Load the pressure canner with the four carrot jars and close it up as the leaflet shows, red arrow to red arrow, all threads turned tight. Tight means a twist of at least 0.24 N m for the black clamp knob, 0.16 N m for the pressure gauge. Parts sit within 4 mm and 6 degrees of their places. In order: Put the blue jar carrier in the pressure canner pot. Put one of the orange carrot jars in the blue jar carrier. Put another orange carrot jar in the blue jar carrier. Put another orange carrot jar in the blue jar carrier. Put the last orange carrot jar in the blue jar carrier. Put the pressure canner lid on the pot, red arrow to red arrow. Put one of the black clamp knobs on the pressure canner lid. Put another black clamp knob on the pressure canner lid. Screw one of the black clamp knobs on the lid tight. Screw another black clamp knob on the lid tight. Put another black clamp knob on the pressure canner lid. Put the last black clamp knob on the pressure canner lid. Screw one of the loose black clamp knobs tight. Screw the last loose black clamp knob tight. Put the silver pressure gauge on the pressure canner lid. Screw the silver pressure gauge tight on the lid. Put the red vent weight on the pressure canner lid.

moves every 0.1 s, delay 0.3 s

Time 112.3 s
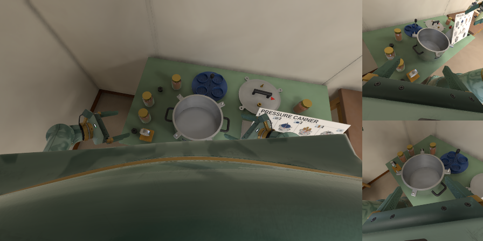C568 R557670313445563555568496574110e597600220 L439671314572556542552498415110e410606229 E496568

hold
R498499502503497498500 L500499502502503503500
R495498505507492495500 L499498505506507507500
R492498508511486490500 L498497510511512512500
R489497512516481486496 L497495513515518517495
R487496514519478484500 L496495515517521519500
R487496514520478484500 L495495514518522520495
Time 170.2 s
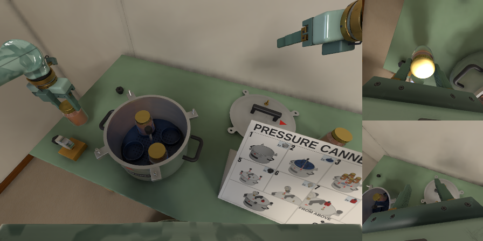C556 R568559347482568571597500524060e630549266 L400621345500600500600500491055e379557276 E500556

L537462480500499500500e498480502
L542468478500498500500
L544473476
L545477475500499499500
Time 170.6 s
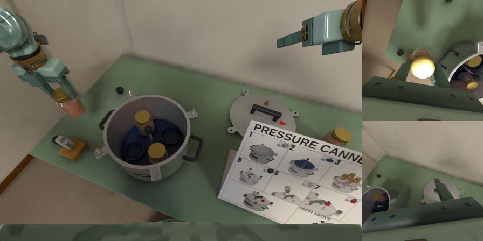C556 R568560347482568571597500524060e630549266 L409601340500600500600500493055e376549275 E500556

L546478475499498499500
L547479475
L548483475500499500500
L546492475500499500500
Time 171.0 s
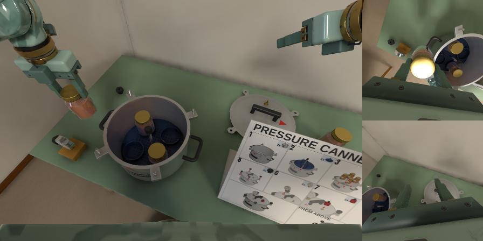C556 R568560347482568571597500524060e630549266 L427590330500600500600500495055e377543278 E500556

L540511477500498500500
L531530482
L518544490
L507551496
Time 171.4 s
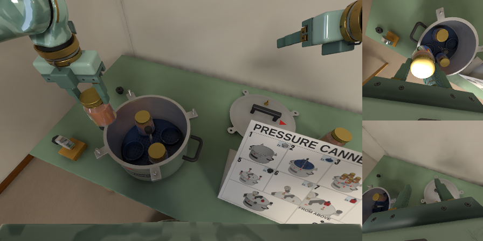C556 R568560347482568571597500524060e630549266 L447584320500600500600500497055e383538286 E500556

L501553498
L500550499
L500540500
L500528500
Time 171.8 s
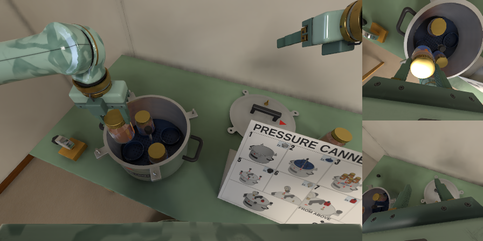C556 R568560347482568571597500524060e630549266 L456602315500600500600500499055e388549289 E500556

L500515500
hold
hold
hold
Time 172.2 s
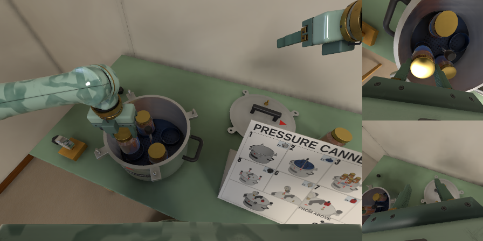C556 R568560347482568571597500524060e630549266 L456620315500600500600500499055e389560287 E500556

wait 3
L499501499501500500500
L499504499
L499508498501500500500
L499510499
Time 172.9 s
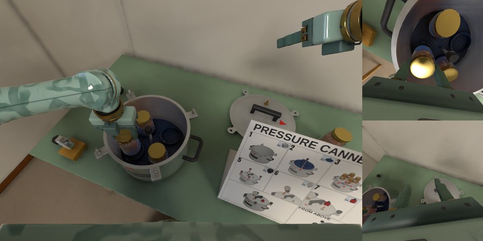C556 R568560347482568571597500524060e630549266 L456622315500600500600500499055e389561287 E500556

L500511499
L500512500
L500512500
L500511499
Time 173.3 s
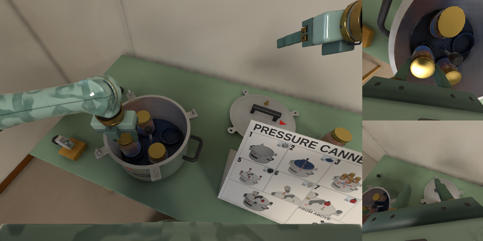C556 R568560347482568571597500524060e630549266 L456626314500600501600500499055e389563285 E500556

L500509499
L500507499
hold
hold
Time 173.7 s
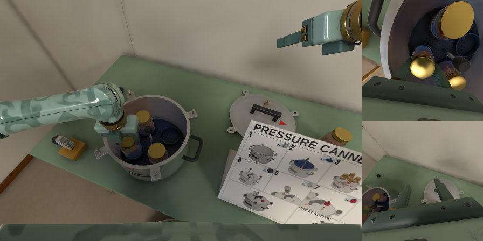C556 R568560347482568571597500524060e630549266 L456632314500600501600500499055e390566285 E500556

L500501499500500499513
hold
hold
L500500500
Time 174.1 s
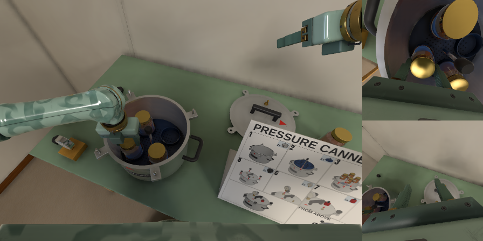C556 R568560347482568571597500524060e630549266 L456633315500600501600500499055e390567284 E500556

L500497500
L500486499
L500472499499500500500
L499459501500500500500
L496451505503501499500
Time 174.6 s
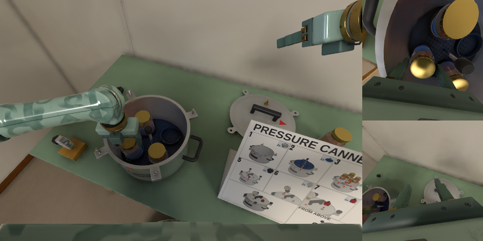C556 R568560347482568571597500524060e630549266 L456633315501600501600499499068e390567284 E500556

L490450513509503498500
L485452521515504497497
L482454526518505497500
L481454527519505497500
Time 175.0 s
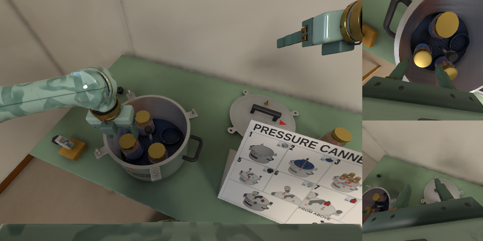C556 R568560347482568571597500524060e630549266 L455617315502600503600498498068e387558286 E500556

L481453528520505497500
L482454527520505497497
L481453527520505498500
L481452527520505498500
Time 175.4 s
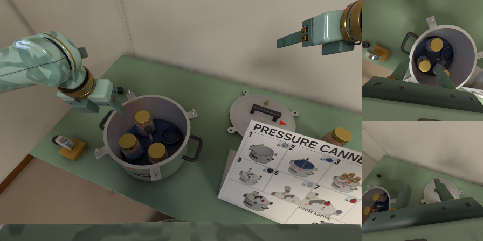C556 R568560347482568571597500524060e630549266 L448597326507596527599495490065e379550279 E500556

L481453526520505498500
L482455525519504499500
L485463520516503499500
L490473514511502499497
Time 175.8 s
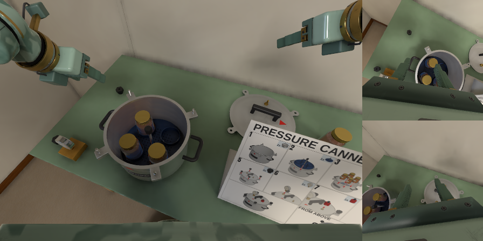C556 R568560347482568571597500524060e630549266 L440576338514584553598496481062e372545271 E500556

L495486507506501500500
hold
hold
hold
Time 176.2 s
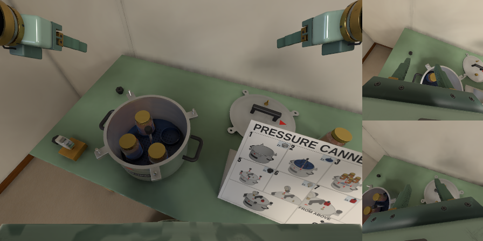C556 R568560347482568571597500524060e630549266 L434561346518569570597499476059e369543265 E500556

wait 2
B499497503
B495490511
B491480521
B487471530
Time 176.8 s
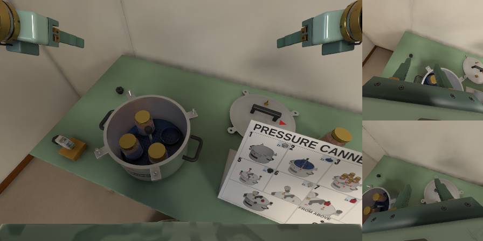C556 R568560347482568571597500524060e630549266 L433559347518568571597500476059e369543265 E500556

B485465536
B484464537
B486468533
B489475526
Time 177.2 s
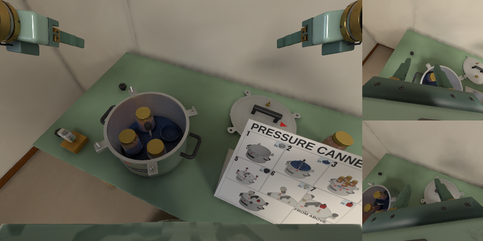C556 R568560347482568571597500524060e630549266 L433560347518568571597500475059e369543264 E500556

B493485516
hold
hold
hold
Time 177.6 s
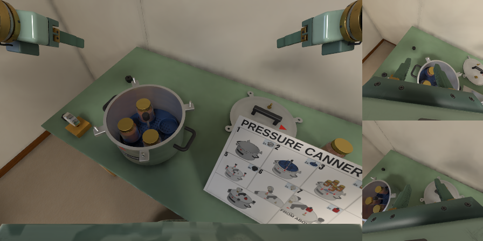C556 R568560347482568571597500524060e629549266 L433559347518568571597500476059e368543265 E500556

hold
hold
hold
hold
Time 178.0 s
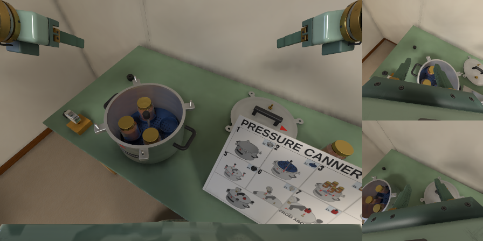C556 R568560347482568571597500524060e630549266 L433560347518568571597500476059e369543264 E500556

R510509494497500500503
R522519488493501499505
R533528482489502499500
R538533479487502499503
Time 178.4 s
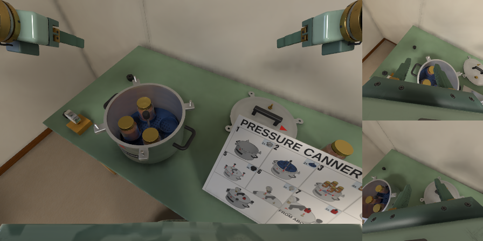C556 R568560347482568571597500524060e630549266 L433560347518568571597500476059e369543265 E500556

R541536477486502498500
R540535477487502498503
R541536477487502498500
R541536477486502497503
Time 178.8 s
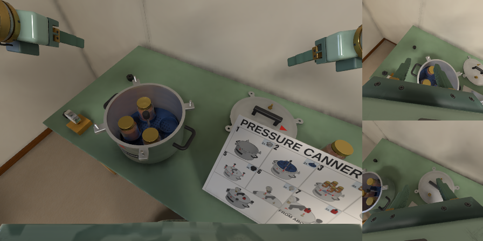C556 R580571340484578561598502522068e635546254 L433559347518568571597500476059e369543265 E500556

R540534478486503497500
R541535477486503498503
R542535477486503498500
R541535476487503497503
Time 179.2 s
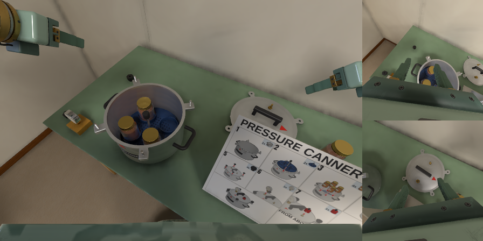C556 R598587331489589544598503518074e638540242 L433559347518568571597500476059e369543265 E500556

R540534477487502497500
R540534477487502497503
R540534477487503496500
R538532478487503496500
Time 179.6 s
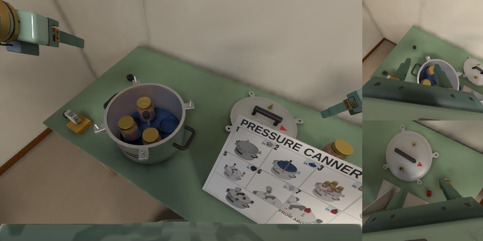C556 R616602321493596526599504513080e639538238 L433559347518568571597500476059e369543265 E500556

R531526482489502497500
R522518487493501498500
R512509493496501498500
R504502498499501499503
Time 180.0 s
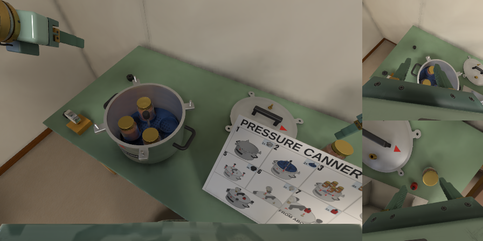C556 R633617311498600507600501509083e638540239 L433559347518568571597500476059e369543265 E500556

R500499500
hold
hold
hold
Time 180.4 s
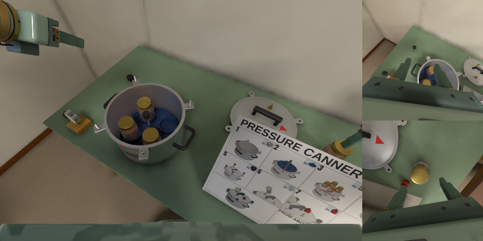C556 R639622308500600500600500508086e638542240 L433559347518568571597500476059e369543265 E500556

hold
R497509503
R495519505500499500491
R496526505
R497526504500500500493
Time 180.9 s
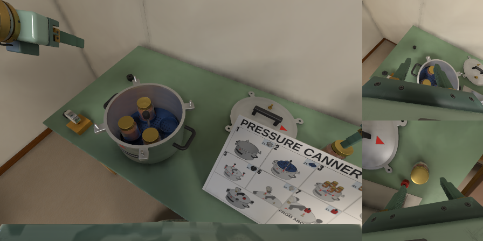C556 R639622308500600500600500507086e638542240 L433559347518568571597500476059e369543265 E500556

R498522502
R499517500
R500509499
hold
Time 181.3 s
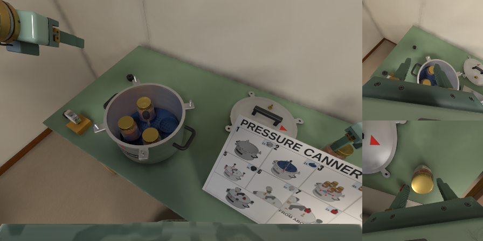C556 R637633310500600500600500508070e637548243 L433560347518568571597500476059e369543264 E500556

hold
R499500500500500500460
R500500500500500500460
R500499500500500500460
R500499500500500500490
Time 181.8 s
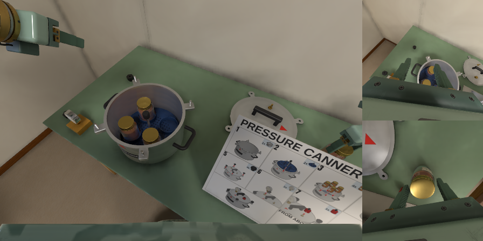C556 R637636310500600500600500508070e637550245 L433559347518568571597500476059e369543265 E500556

R500499500500500500490
R500499500500500500490
hold
hold
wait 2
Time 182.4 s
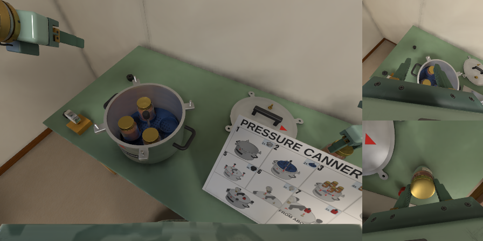C556 R637636310500600500600500508055e636551245 L433559347518568571597500476059e369543265 E500556

hold
hold
R500498499
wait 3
R498484500
R494469501
R482460504500501500500
R468457507500502500500
R461458508500502500500
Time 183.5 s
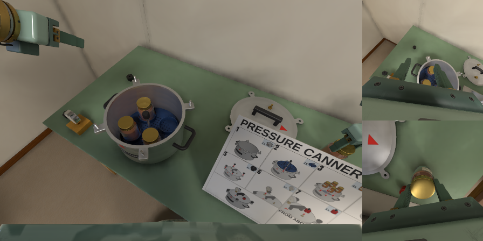C556 R637632310500600500600500508055e637549244 L433559347518568571597500476059e369543264 E500556

R459460509501502500500
R456464510501503500500
R453468510500503500500
R449473511500502501500e493508526
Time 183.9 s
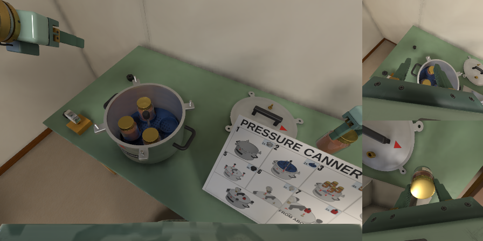C556 R623615313500600500600500506055e637545243 L433560347518568571597500476059e369543264 E500556

R447477512500502501500
R447480512500503500500
R446481511
R447482511500502500500
